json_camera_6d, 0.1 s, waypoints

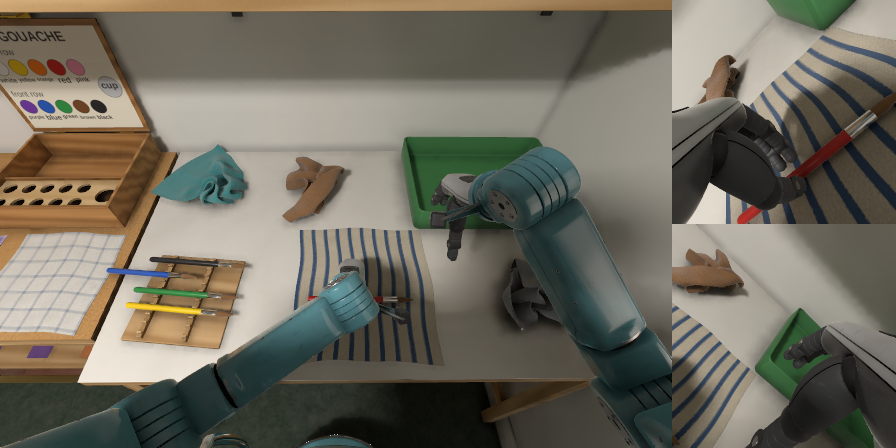R 189 2 560, 0 62 78, 0 -78 62, 96, tips 15 -12 123, 21 106 124, 4 106 125. L 34 150 680, 0 62 78, 0 78 -62, 17, tips 15 -31 124, 21 -63 125, 4 -63 125. Base. Head 0 52. Camera 651, 0 -62 -78
{"right": {"position": [0.189, 0.002, 0.560], "rotation": [-1.000, 0.000, 0.000, 0.000, -0.784, 0.621], "gripper": 0.096, "thumb": [0.015, -0.012, 0.123], "index": [0.021, 0.106, 0.124], "middle": [0.004, 0.106, 0.125]}, "left": {"position": [0.034, 0.150, 0.680], "rotation": [1.000, -0.001, -0.002, 0.000, 0.783, -0.622], "gripper": 0.017, "thumb": [0.015, -0.031, 0.124], "index": [0.021, -0.063, 0.125], "middle": [0.004, -0.063, 0.125]}, "base": [0.000, 0.000, 0.000], "head": [0.000, 0.901]}

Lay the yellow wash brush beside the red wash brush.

{"right": {"position": [0.189, 0.002, 0.560], "rotation": [-1.000, 0.000, 0.000, 0.000, -0.784, 0.621], "gripper": 0.096, "thumb": [0.015, -0.012, 0.123], "index": [0.021, 0.106, 0.124], "middle": [0.004, 0.106, 0.125]}, "left": {"position": [0.027, 0.140, 0.664], "rotation": [1.000, 0.000, -0.003, -0.002, 0.783, -0.622], "gripper": 0.018, "thumb": [0.016, -0.030, 0.124], "index": [0.021, -0.063, 0.125], "middle": [0.004, -0.064, 0.125]}, "base": [0.000, 0.000, 0.000], "head": [0.000, 0.909]}
